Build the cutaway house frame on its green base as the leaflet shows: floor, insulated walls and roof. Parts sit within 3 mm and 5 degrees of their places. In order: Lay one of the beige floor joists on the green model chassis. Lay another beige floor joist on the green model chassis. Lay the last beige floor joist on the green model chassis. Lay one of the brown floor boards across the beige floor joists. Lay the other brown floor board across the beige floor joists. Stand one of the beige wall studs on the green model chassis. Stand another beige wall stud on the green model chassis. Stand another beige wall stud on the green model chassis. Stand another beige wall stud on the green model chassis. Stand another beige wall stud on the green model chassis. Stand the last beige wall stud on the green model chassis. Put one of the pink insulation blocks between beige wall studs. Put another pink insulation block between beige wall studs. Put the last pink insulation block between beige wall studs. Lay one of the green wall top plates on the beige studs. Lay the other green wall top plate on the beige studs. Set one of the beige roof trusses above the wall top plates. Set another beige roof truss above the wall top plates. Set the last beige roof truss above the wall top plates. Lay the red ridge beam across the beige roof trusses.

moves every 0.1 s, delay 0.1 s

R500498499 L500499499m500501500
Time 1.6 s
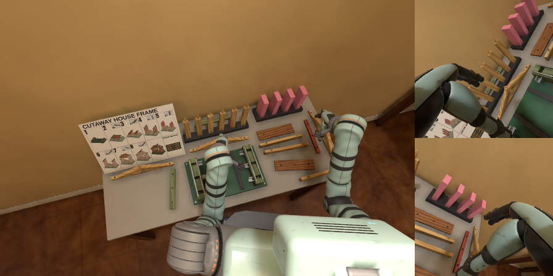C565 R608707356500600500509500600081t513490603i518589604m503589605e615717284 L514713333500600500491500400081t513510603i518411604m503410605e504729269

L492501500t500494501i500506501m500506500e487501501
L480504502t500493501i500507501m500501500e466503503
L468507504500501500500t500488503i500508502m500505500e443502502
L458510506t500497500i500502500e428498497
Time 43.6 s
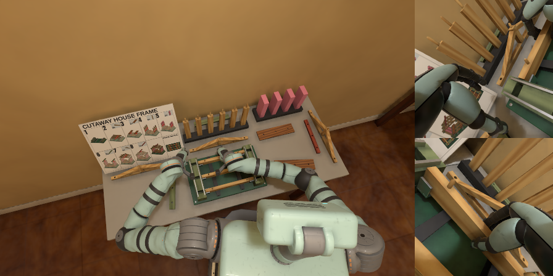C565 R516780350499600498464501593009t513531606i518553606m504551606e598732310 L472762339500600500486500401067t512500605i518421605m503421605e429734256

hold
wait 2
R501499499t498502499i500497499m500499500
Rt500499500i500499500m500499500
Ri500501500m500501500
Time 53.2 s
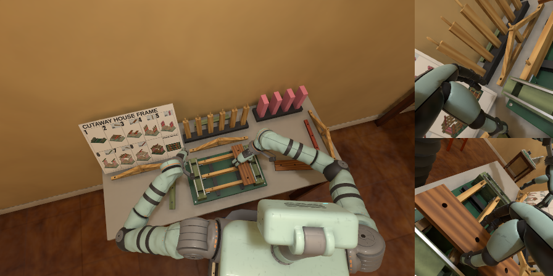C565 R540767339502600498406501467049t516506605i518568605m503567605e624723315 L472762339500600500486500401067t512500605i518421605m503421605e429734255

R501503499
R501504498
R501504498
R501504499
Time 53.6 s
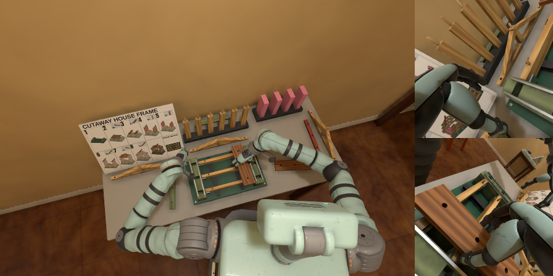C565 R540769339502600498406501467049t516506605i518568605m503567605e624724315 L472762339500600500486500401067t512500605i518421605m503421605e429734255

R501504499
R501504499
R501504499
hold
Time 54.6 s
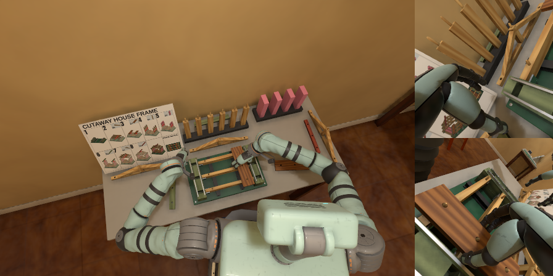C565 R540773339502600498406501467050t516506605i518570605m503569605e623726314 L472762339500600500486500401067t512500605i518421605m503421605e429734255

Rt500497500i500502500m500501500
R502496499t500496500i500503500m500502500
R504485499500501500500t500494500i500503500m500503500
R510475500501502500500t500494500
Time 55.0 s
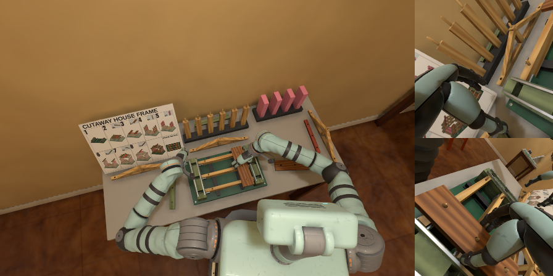C565 R540770339502600498406501467056t516503605i518573605m503571605e624725315 L472762339500600500486500401067t512500605i518421605m503421605e429734255

R528480503503505500500t499497500i500503500m500504500
R545490505504507500500t498501500m501504500
R553494505504507500500t498503499
R555495505504508500500t498502499
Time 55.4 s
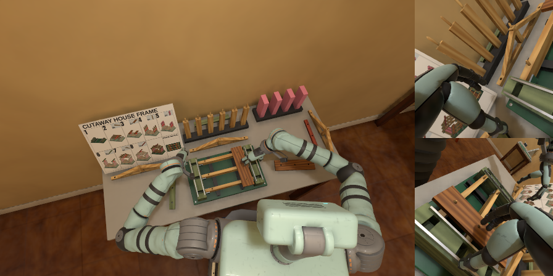C565 R557764342502600504403502476061t514502605i518575605m503575605e641722311 L472762339500600500486500401067t512500605i518421605m503421605e429734255

R555496505504508499500m500501500
R554496506504507499500
R554497506504507499500t499500500
R554498506503508500500
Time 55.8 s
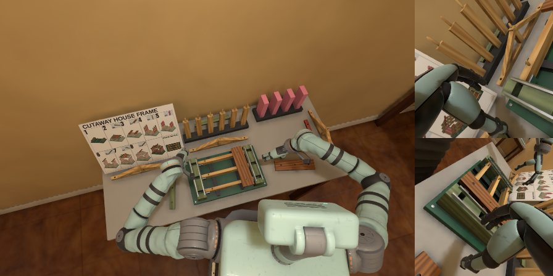C565 R578763345503599510401504487061t513502604i518576605m503576605e655720303 L472762339500600500486500401067t512500605i518421605m503421605e429734255

R554497506503508500500
R554497506504507499500
R554497506505507499500
R553497506504508499500
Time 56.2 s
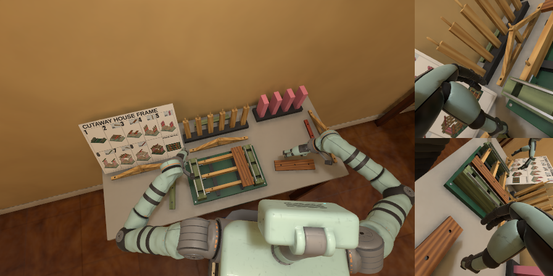C565 R606762349504599516400504500061t513503604i518576605m503576605e672715287 L472762339500600500486500401067t512500605i518421605m503421605e429734255

R553497506504508499500
R553497505504507499500
R553497506504508500500
R553498506505508500500
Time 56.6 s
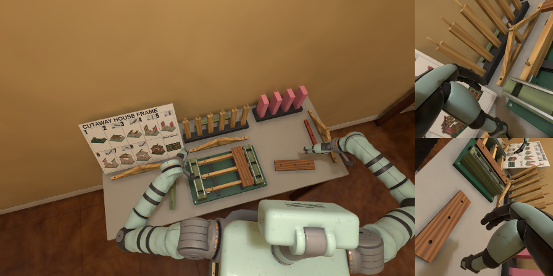C565 R629761352507597522401504513061t513503604i518576605m503576605e679710276 L472762339500600500486500401067t512500605i518421605m503421605e429734255

R554498506505508499500
R553497506504508499500
R553497506504507499500
R553497505504507499500
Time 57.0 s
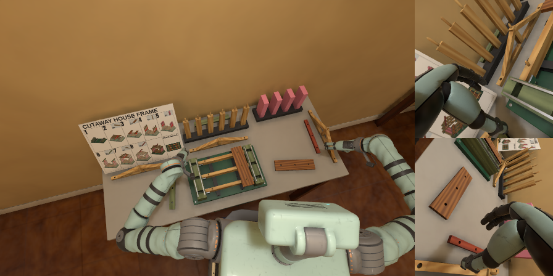C565 R654760356510596527403503524061t513503604i518576605m503576605e682708269 L472762339500600500486500401067t512500605i518421605m503421605e429734255

R552497506504508499500
R552498506505508499500
R553498506505508499500
R550499506504508499500
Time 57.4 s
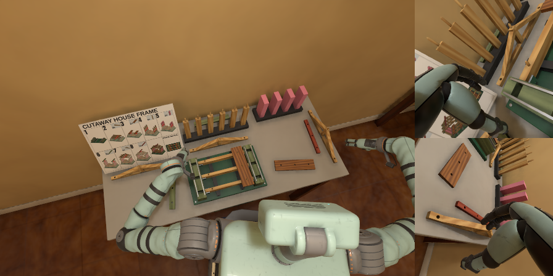C565 R675760359513594532406501534061t513503604i518576605m503576605e682709268 L473762339500600500486500401067t512500605i518421605m503421605e429734255

R539505505504507499500
R526509503503505498500
R513505501
hold
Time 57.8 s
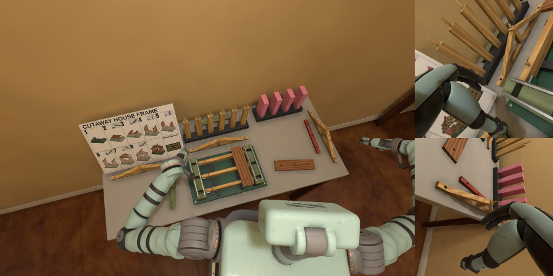C565 R691763361516592535409500542061t513503604i518576605m503576605e680712271 L473762339500600500486500401067t512500605i518421605m503421605e429734255

hold
R499499499500501500500
hold
B499492504
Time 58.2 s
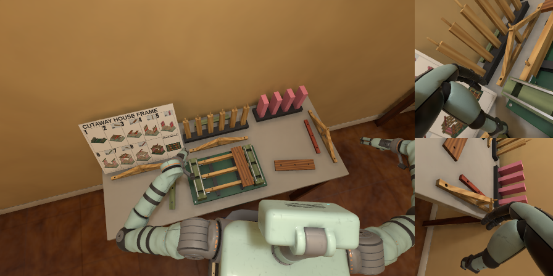C565 R691763361517592535410500543061t513503604i518576605m503576605e680712271 L473762339500600500486500401067t512500605i518421605m503421605e429734255

B497479510
B495467517
B493456523
B492447526
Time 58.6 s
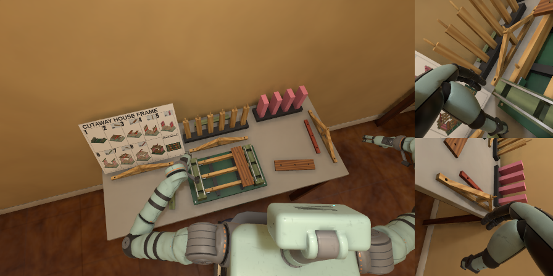C565 R698762365515592536408500539061t513503604i518576605m503576605e692712274 L481762332500600500491500400067t512500605i518421605m503421605e442734246

B491443528
B492443529
B493447527
B493454523
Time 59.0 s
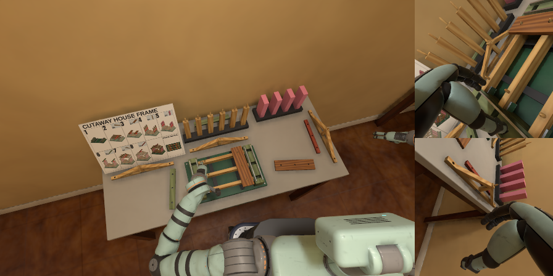C565 R712763371512592537405500530061t513503604i518576605m503576605e713712281 L499761320500600500500500400067t512500605i518421605m503421605e466734231

B494464518
B496478511
B499491504
hold
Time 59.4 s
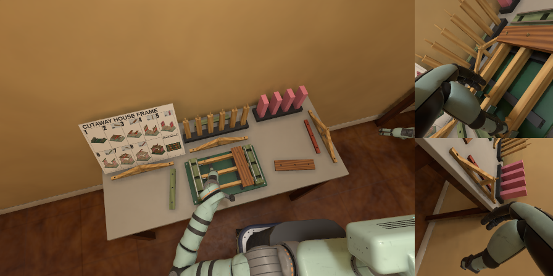C565 R718763375510592537404500527061t513503604i518576605m503576605e722712284 L507761315499600500504500400067t512500605i518421605m503421605e477734226

hold
hold
hold
hold
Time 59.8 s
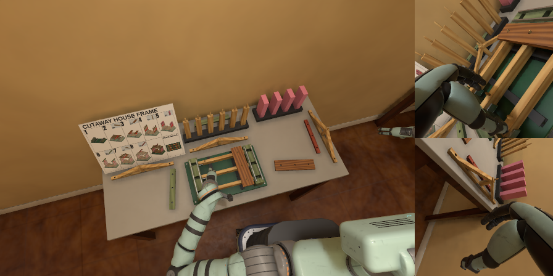C565 R717763375511592537404500527061t513503604i518576605m503576605e722712284 L505762315500600500504500400067t512500605i518421605m503421605e477734226

hold
hold
hold
hold
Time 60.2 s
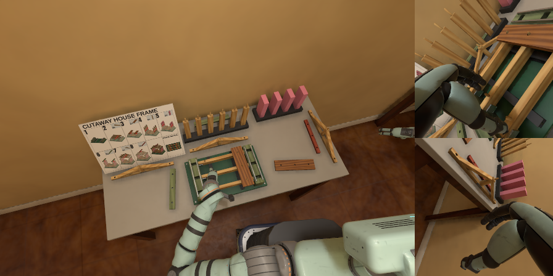C565 R717763375510592537404500527061t513503604i518576605m503576605e722712284 L506762315500600500504500400067t512500605i518421605m503421605e477734226

L512500502
L526501506
L537501510
L544502512e516521536
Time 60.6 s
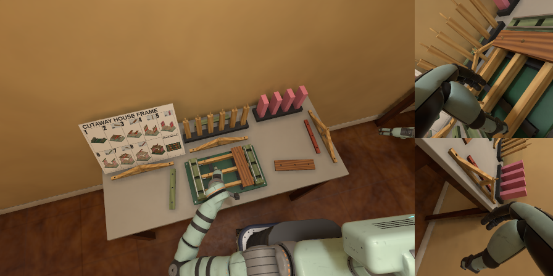C565 R717763375511592537404500527061t513503604i518576605m503576605e722712284 L516763318499600500504500400067t512500605i518421605m503421605e479738234

L547503512e522525538
L548502512e526523538
L548502512e530522538
L547502512e534520535
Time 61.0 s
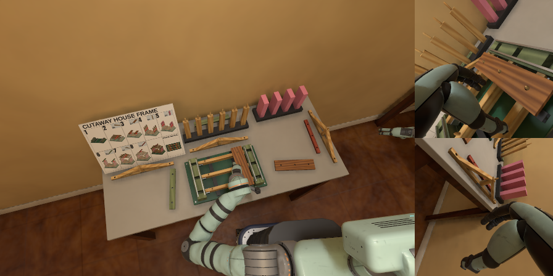C565 R717763375511592537404500527061t513503604i518576605m503576605e722712284 L534764324499600500504500400067t512500605i518421605m503421605e487746247

L547503512
L548503512
L548503512
L547502512
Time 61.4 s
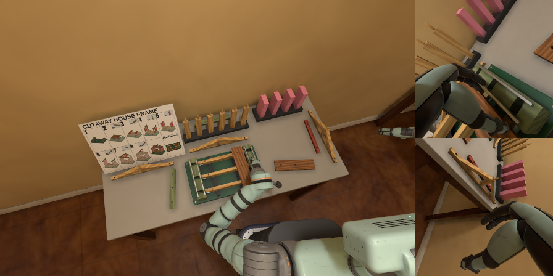C565 R717763375510592537404500527061t513503604i518576605m503576605e722712284 L559767331499600500504500400067t512500605i518421605m503421605e508755265

L546502512
L546502512e536500524
L547503512e535497524
L547503512e534494523
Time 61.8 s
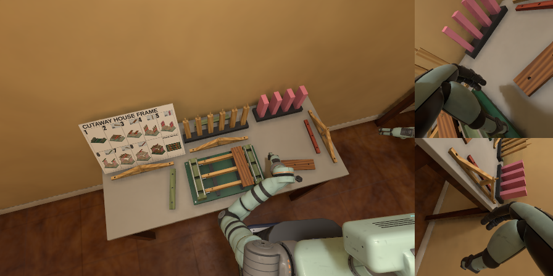C565 R717763375510592537404500527061t513503604i518576605m503576605e722712284 L580768337499600499504500400067t512500605i518421605m503421605e525756276

L547504512e528487528
L546505512e527484527
L545505513e531485521
L542506511e532486517
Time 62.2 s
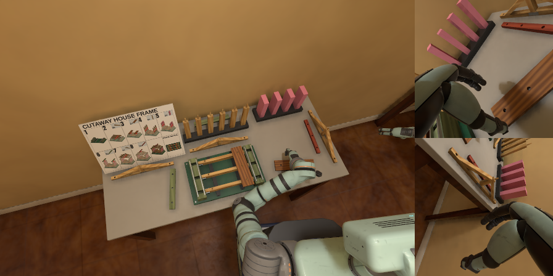C565 R717763375510592537404500527061t513503604i518576605m503576605e722712284 L601771343499600500504500400067t512500605i518421605m503421605e540750287

L528513507
L511519503
L501513501
hold
